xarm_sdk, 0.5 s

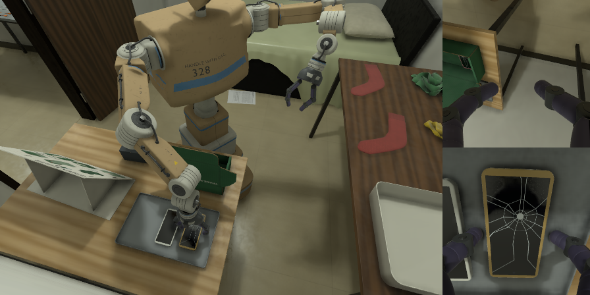R 491 -376 19, 6 -4 -100, 76 65 1, 76, tips 0 -46 146, 0 46 147. L 390 194 264, 12 -49 -86, 68 68 -29, 40, tips 0 29 146, 0 -28 147. Base. Camera 788 -451 895, -50 35 -79, 58 82 0
right.set_servo_cartesian([491.2, -376.2, 19.4, 179.3, 4.0, 130.3])
right.set_gripper_position(509)
right.move_thumb(0.0, -46.5, 146.0)
right.move_index(0.0, 45.7, 146.7)
left.set_servo_cartesian([390.0, 193.7, 264.2, -161.2, 24.7, 143.1])
left.set_gripper_position(268)
left.move_thumb(0.0, 28.5, 146.0)
left.move_index(0.0, -27.9, 146.6)
base.move(0.0, 0.0, 0.0)

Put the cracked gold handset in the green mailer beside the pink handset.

right.set_servo_cartesian([490.7, -376.3, 18.9, 179.3, 4.1, 130.3])
right.set_gripper_position(403)
right.move_thumb(0.0, -38.2, 146.0)
right.move_index(0.0, 33.5, 145.7)
left.set_servo_cartesian([390.4, 193.6, 263.8, -161.2, 24.6, 143.1])
left.set_gripper_position(270)
left.move_thumb(0.0, 28.8, 145.7)
left.move_index(0.0, -27.7, 146.7)
base.move(0.0, -0.1, 0.0)
